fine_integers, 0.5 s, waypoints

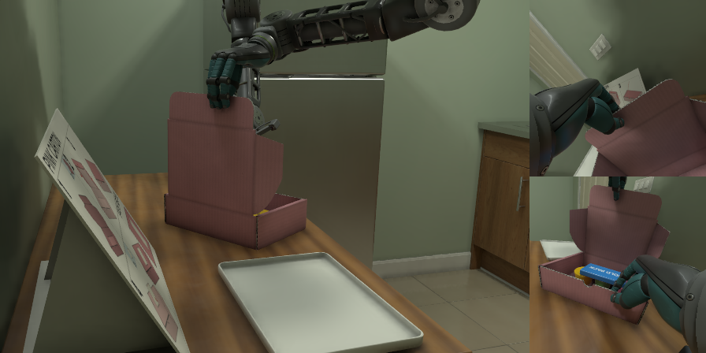R 64 -115 60, 4 52 -85, 80 50 34, 0, tips 17 41 124, 22 54 125, 2 51 126, -13 50 122. L 156 40 266, 36 22 -91, -78 -47 -42, 0, tips 15 -40 123, 19 -52 124, 5 -53 125, -12 -54 122. Base. Camera 456 1029 365, -36 -90 -23, -93 37 2
6412,-11490,5991,-12753,-25336,-7364,0,1677,4147,12375,2212,5444,12483,215,5126,12579,-1267,5037,12174,15612,4038,26647,-23926,13538,-2899,0,1503,-4019,12324,1933,-5237,12446,455,-5283,12472,-1232,-5373,12216,0,0,0

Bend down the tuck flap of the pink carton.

6457,-11533,6026,-12779,-25328,-7387,0,2053,7456,10464,1913,3569,11534,453,3947,11950,-1168,4504,11896,14617,3352,26346,-21448,12184,-4595,30,2005,-7262,10595,1957,-3330,11453,447,-4179,11888,-1158,-4676,11931,-1,-5,2
